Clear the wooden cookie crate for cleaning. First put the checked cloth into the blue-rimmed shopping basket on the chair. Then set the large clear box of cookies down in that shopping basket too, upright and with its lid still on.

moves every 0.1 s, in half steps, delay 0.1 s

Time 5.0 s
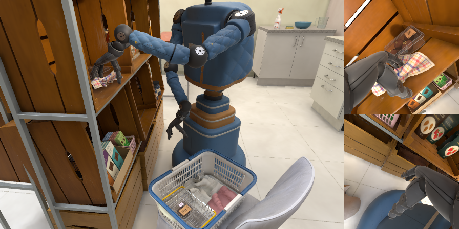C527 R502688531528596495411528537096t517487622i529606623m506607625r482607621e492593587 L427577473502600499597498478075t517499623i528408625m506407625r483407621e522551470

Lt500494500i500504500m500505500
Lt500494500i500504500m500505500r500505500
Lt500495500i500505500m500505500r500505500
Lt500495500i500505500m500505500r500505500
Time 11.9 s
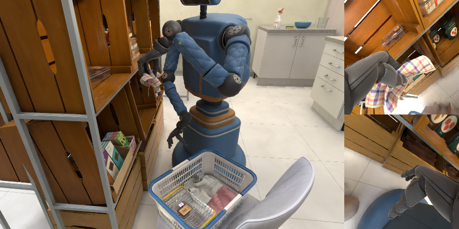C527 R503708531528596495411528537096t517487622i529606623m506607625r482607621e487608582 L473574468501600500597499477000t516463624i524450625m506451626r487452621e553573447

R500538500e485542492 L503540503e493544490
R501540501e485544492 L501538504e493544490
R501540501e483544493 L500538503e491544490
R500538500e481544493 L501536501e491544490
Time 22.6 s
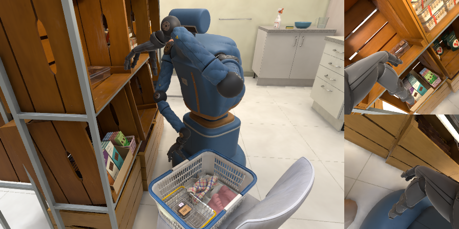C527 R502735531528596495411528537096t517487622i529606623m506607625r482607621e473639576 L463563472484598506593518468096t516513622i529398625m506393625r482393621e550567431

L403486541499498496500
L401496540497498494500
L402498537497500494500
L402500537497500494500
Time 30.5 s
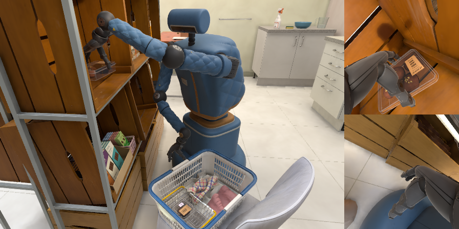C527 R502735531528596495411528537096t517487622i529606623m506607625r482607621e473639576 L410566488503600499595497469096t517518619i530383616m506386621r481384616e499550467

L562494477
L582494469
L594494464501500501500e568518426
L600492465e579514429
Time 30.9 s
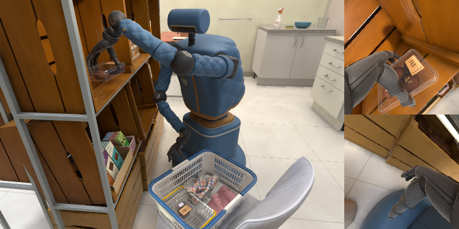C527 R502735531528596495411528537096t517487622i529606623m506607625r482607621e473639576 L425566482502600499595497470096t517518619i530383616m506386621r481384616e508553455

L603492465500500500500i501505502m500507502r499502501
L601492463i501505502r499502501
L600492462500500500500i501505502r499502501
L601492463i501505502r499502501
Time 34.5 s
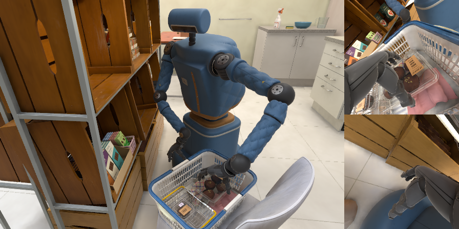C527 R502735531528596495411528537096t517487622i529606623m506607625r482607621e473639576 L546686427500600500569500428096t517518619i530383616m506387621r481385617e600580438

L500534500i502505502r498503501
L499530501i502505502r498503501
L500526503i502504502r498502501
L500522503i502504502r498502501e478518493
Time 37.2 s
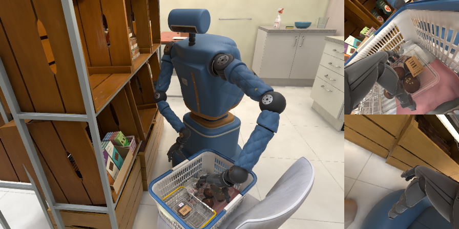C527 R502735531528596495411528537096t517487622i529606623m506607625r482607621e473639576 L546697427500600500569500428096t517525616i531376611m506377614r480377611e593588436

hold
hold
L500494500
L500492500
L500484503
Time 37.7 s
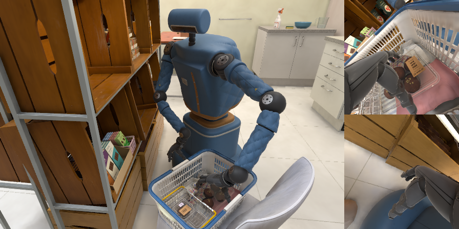C527 R502735531528596495411528537096t517487622i529606623m506607625r482607621e473639576 L546697426500600499569500428096t517530613i531378613m506376613r480377611e593588436

L500472503
L501448501
L501424501
L501408501
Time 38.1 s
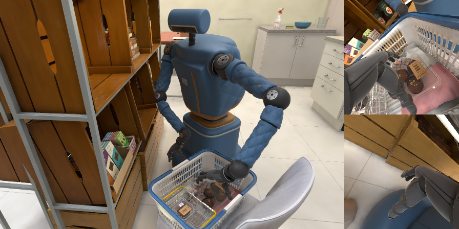C527 R502735531528596495411528537096t517487622i529606623m506607625r482607621e473639576 L546689427500600499569499428096t517530613i531378613m506376613r480377611e597584437

L499402501
L500400503
L500400503
L501404501
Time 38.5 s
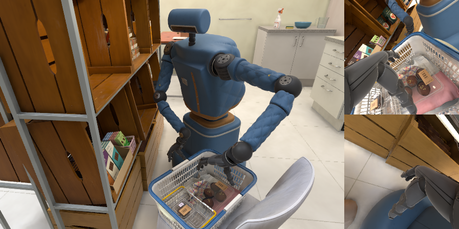C527 R502735531528596495411528537096t517487622i529606623m506607625r482607621e473639576 L546668427500600499569499428096t517530613i531378613m506376613r480377611e607574442

L501414501
L500434503
L499456501
L500476500
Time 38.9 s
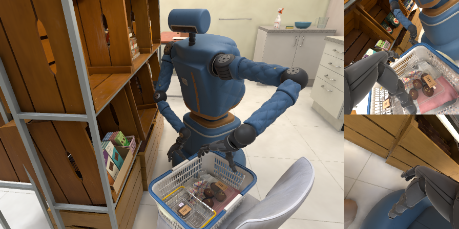C527 R502735531528596495411528537096t517487622i529606623m506607625r482607621e473639576 L546652427500600499569499428096t517530613i531378613m506376613r480377611e613568446

L500490503
hold
hold
hold
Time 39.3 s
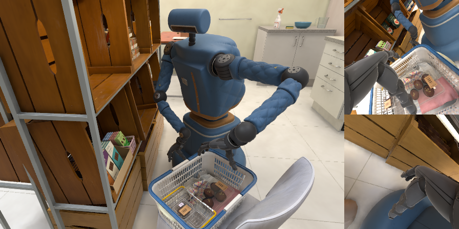C527 R502735531528596495411528537096t517487622i529606623m506607625r482607621e473639576 L546650427500600499569500428096t517530613i531378613m506376613r480377611e614567447

hold
L501496501
hold
hold
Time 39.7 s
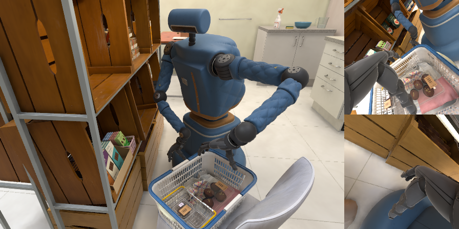C527 R502734531528596495411528537096t517487622i529606623m506607625r482607621e473639576 L546650427500600500569500428096t517530613i531378613m506376613r480377611e614567447

hold
hold
hold
hold
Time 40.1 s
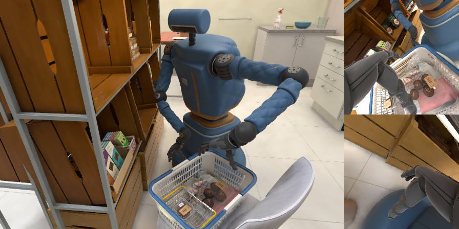C527 R502734531528596495411528537096t517487622i529606623m506607625r482607621e473639576 L546650427500600500569500428096t517530613i531378613m506376613r480377611e614567447

done
